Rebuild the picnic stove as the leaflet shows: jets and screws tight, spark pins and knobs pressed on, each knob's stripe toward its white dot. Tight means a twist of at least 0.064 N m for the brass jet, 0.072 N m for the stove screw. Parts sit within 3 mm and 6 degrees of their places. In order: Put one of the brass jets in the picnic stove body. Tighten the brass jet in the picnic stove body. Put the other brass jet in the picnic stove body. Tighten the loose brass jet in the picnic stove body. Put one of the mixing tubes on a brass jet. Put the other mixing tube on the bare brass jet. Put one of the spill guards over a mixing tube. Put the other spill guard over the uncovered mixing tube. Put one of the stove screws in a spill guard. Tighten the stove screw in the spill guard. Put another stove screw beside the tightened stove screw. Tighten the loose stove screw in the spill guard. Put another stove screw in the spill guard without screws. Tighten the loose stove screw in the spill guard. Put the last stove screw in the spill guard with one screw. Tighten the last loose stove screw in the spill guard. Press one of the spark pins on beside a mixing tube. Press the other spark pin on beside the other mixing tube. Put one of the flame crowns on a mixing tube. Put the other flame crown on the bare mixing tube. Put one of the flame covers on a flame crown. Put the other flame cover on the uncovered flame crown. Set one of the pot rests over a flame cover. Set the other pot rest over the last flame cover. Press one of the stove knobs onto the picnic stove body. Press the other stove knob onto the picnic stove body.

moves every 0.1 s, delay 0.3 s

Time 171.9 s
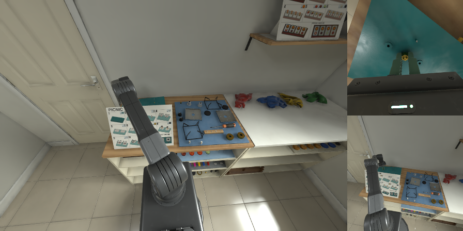C547 R411683451500600500569500573013e444591370 E494546

hold
hold
hold
hold
R502499499500491500500
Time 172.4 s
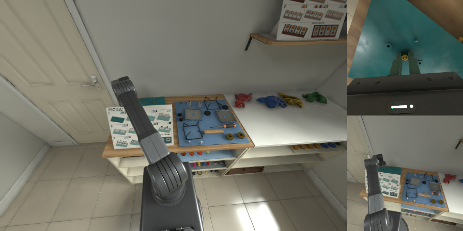C547 R411683451500600500569500572014e444591370 E494546

R502499499500469500500
R501499499501451500500
R501499499501445500500
R501499499500444500500
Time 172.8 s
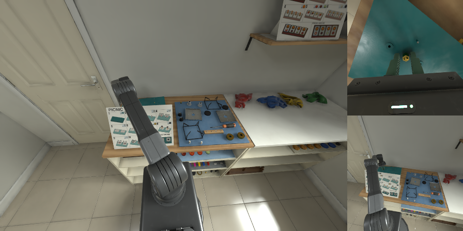C547 R411683451500600500565500576023e444591370 E494546

R501499499500443500500
R501499499500443500500
R501498499500443500500
R501499499501443500500
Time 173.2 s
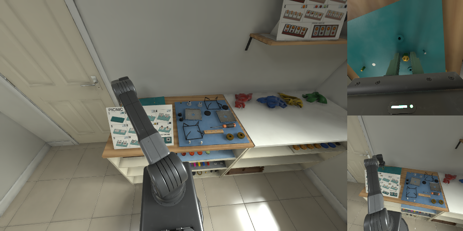C547 R411683451500600500495500600023e444591370 E494546

R501499499501444500500
R501499499500444499500
R501499499500443499500
R501499499500443500500
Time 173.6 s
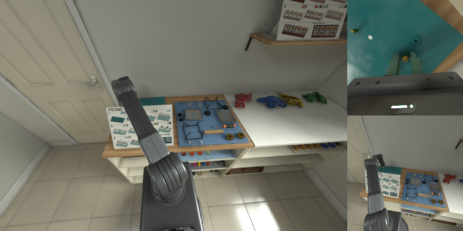C547 R411683451500600500429500570023e445591370 E494546

R501498499500443500500
R501499499500443500500
R501499499500444500500
R501499499500444500500
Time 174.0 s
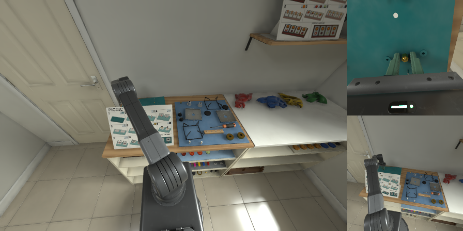C547 R411683451500600500400500494023e444591370 E494546

R501499499501443500500
R501499499501443500500
R501498499500443500500
R501499499500452500486
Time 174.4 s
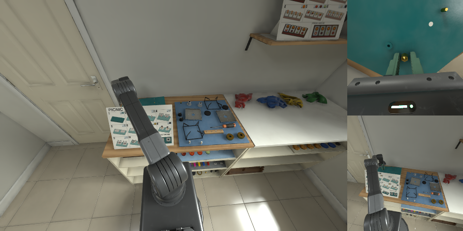C547 R411683451500600500446500416023e444591370 E494546

R501499499500474500500
R501499499501492500500
hold
hold
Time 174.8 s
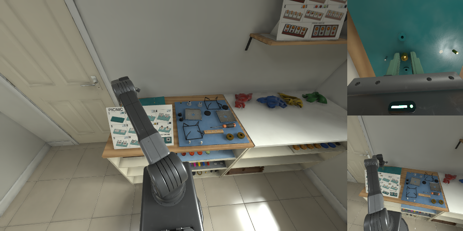C547 R411683451500600500522500402023e444591370 E494546

hold
R502499498499509500500
R502499498499530500500
R502499498499549500500
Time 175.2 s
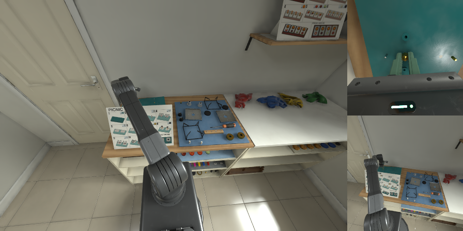C547 R411683451500600501529501404013e444590370 E494546

R501499498500556500500
R501499498500557500500
R501499498499558501500
R501499498499558501500
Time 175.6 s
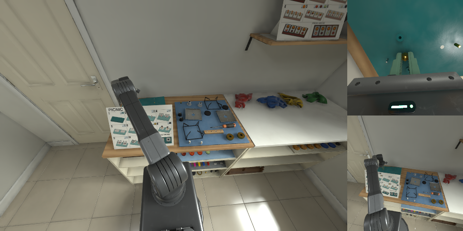C547 R411683451500600501491501400013e445591370 E494546

R501499497499557501500
R501499497499557500500
R501499497499558500500
R501499497499558501500
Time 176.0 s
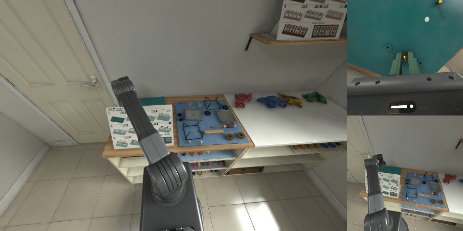C547 R411683451500600501420500440013e444591370 E494546

R501499497500558501500
R501499497500557501500
R500499497499557501500
R500499497499558501500
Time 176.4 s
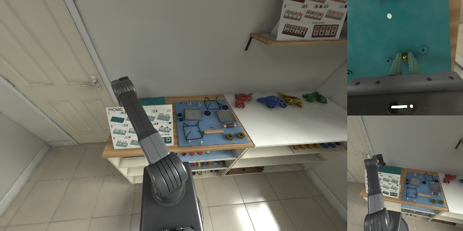C547 R411683451500600501402500519013e444591370 E494546

R500499497499558501500
R500499498499557501500
R500499498499557501500
R500499498500549500500
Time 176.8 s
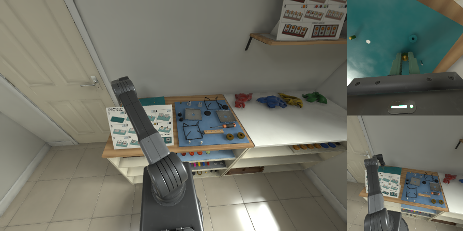C547 R411683451500600501439499579013e444591370 E494546

R500499498500528500500
R501499498500510500500
hold
hold
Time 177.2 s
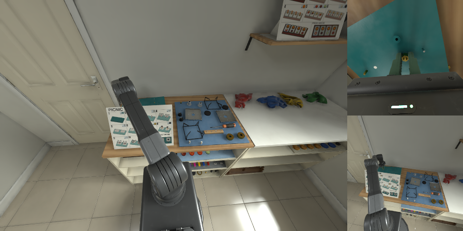C547 R411683451500600500516500599014e444591370 E494546

R501499499500500500500
hold
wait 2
R501499499500500500515
R501499499500500500510
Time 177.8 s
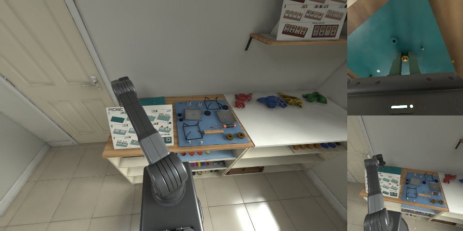C547 R411683451500600501531499595014e444591370 E494546

hold
hold
hold
hold
R501497499
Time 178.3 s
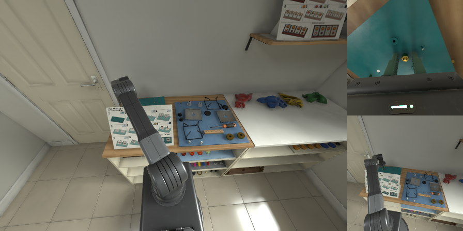C547 R411683451500600500531500595024e444591370 E494546

R501490498500501500500
R503483498
R508477499500498501500
R516476501500495501506
R532484504500489500500
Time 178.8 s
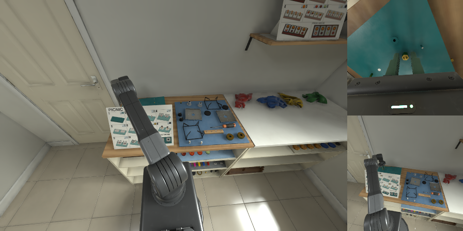C547 R411681451500600500532500595024e444590370 E494546

R545494507500484499500
R552500508500482500500
R552501508500481500500
R552501508500481500500
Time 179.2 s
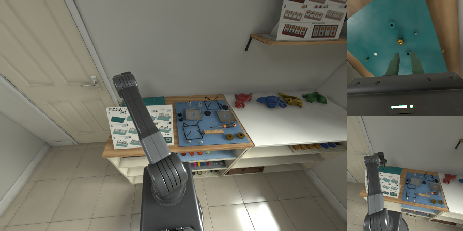C547 R418673452500600501523500597024e449583370 E494546

R552503508500482500500
R553503508500482500500
R552502507500481500500
R552501507500481499500
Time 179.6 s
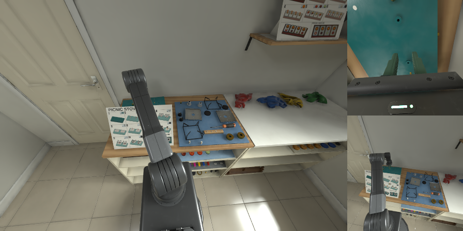C547 R442674456499600500493500600030e460577373 E494546

R552502508500482499500
R552503508500482500500
R552503508500481500500
R552502508501481500500
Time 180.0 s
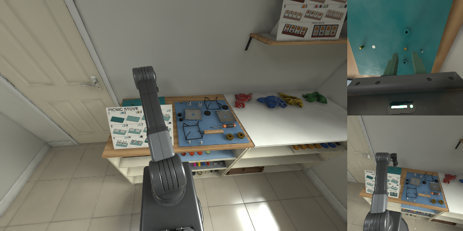C547 R464676460500600500466500594030e471576376 E494546

R551502508501482500500
R551502507500482499500
R552502507500481499500
R552502508500481500500
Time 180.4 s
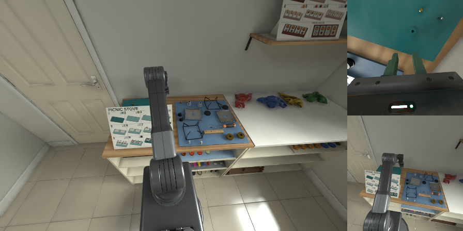C547 R486677464499600500441499581030e483577380 E494546

R551503507500482500500
R547506507500483500500
R541509506501485499500
R527512504501490499500
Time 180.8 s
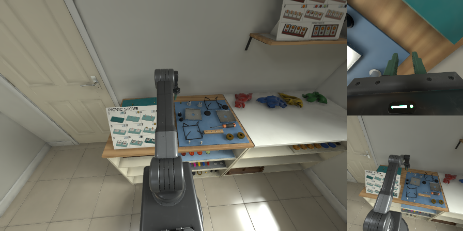C547 R508678468499600500421499562030e495581383 E494546

R513512501500495500500
R504508500
hold
hold
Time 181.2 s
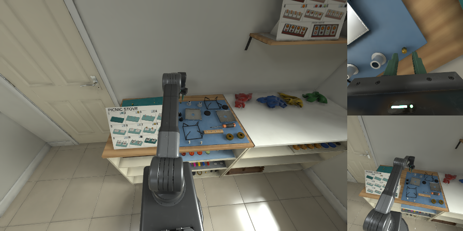C547 R523683470500600500411499546030e503588386 E494546

hold
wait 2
R498499499
hold
hold
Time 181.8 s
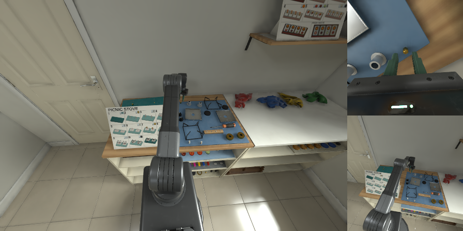C547 R524684470499600500411499545030e504590386 E494546

hold
R500505499500500499500
R500510499
R499514499
R500514499
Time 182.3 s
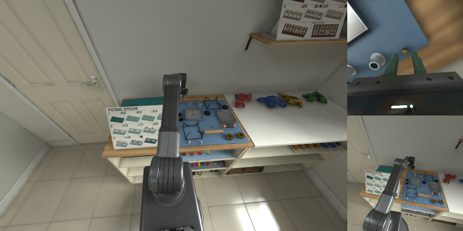C547 R523684470499600500411499546030e504590386 E494546

R500513499
R500510499
R500506499
hold
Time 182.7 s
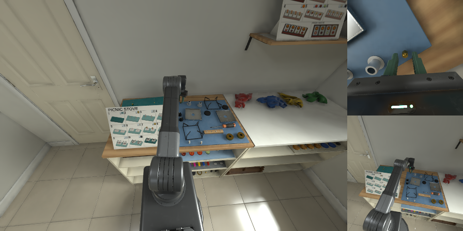C547 R523690470500600500411500546030e504594387 E494546

hold
R499498499501500500469
hold
hold
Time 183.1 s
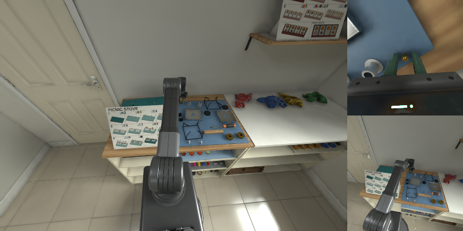C547 R523693470500600500411500546030e504596388 E494546

hold
hold
hold
hold
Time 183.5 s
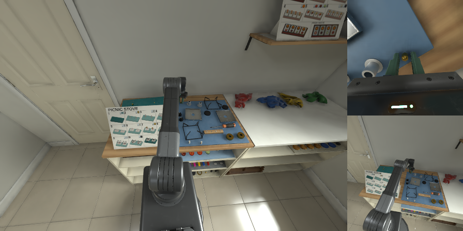C547 R523693471500600501411500546025e504595388 E494546

hold
R500491499
R499481499500499500500
R492473497500495500500
R483473496500489500500
R477479495499485500500
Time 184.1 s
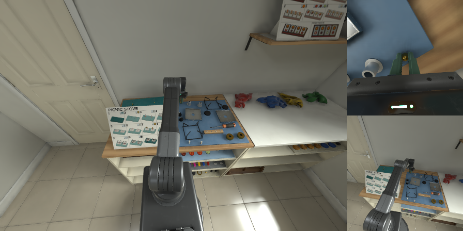C547 R523692470500600501411500546013e504594388 E494546

R474488495499483500500
R472493495500481500500
R472494494500481500500
R472495494500481500500
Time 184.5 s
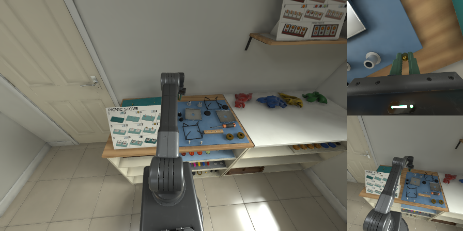C547 R518682469500600500405500533013e501587385 E494546

R473495495500482500500
R473495495500482500500
R473496494500481500500
R472496494500481500500
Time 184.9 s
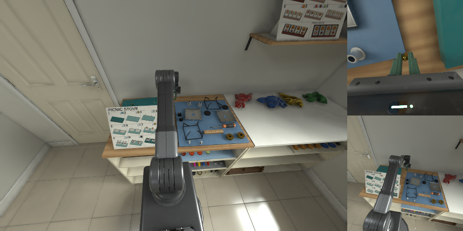C547 R507680468500600500400500509013e494582384 E494546

R472495494500481500500
R473495495500481500500
R473495495500482500500
R473496494500482500500
